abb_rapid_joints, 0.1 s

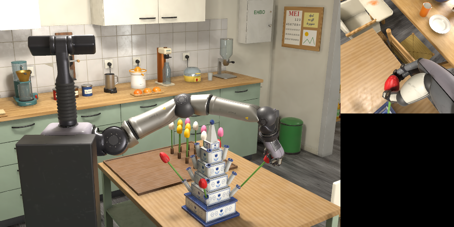R joints 156 58 -118 52 65 -76 25, 68 -730 261, 66 14 -74, -52 -62 -58, 24, tips 13 18 105, 20 54 106, 5 56 105, -8 35 50. Torso joints 823. Base. Camera -1265 -337 833, 96 -2 -28, -2 -100 -1
MoveAbsJ [155.6,58.5,-117.5,52.1,65.2,-76.5,24.7], vmax, fine, tool0;
g_MoveTo 23.8;
Set_thumb [13.3,18.3,104.9];
Set_index [20.5,53.5,105.9];
Set_middle [5.4,55.9,105.3];
Set_ring [-8.3,34.8,49.9];
Set_torso [822.8];
Set_base [0.0,0.0,0.0];

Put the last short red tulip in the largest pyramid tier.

MoveAbsJ [155.2,58.3,-117.1,52.3,65.2,-76.3,24.8], vmax, fine, tool0;
g_MoveTo 9.0;
Set_thumb [13.6,26.1,103.1];
Set_index [19.1,49.2,104.9];
Set_middle [5.3,52.8,104.5];
Set_ring [-8.3,35.0,50.5];
Set_base [0.0,-0.1,0.0];
